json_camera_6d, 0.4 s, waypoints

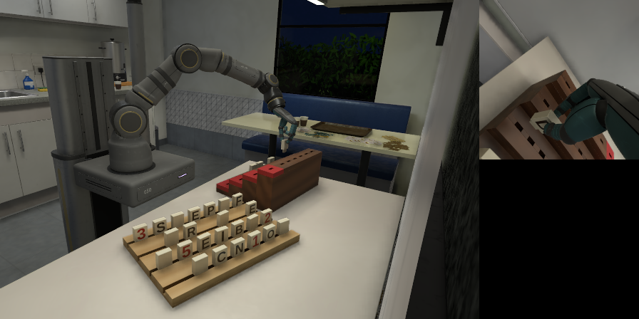R 163 -69 1097, -16 97 16, 78 22 -58, 3, tips 13 28 104, 13 50 105, 6 37 55. Base. Camera 1274, 4 -95 -32
{"arm": {"position": [0.163, -0.069, 1.097], "rotation": [0.601, -0.031, 0.798, 0.783, 0.223, -0.581], "gripper": 0.003, "thumb": [0.013, 0.028, 0.104], "index": [0.013, 0.050, 0.105], "middle": [0.006, 0.037, 0.055]}, "base": [0.000, 0.000, 0.000]}

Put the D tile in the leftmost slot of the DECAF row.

{"arm": {"position": [0.162, -0.053, 1.102], "rotation": [0.608, -0.037, 0.793, 0.777, 0.233, -0.585], "gripper": 0.000, "thumb": [0.014, 0.035, 0.102], "index": [0.014, 0.044, 0.103], "middle": [0.005, 0.037, 0.056]}, "base": [0.000, 0.000, 0.000]}
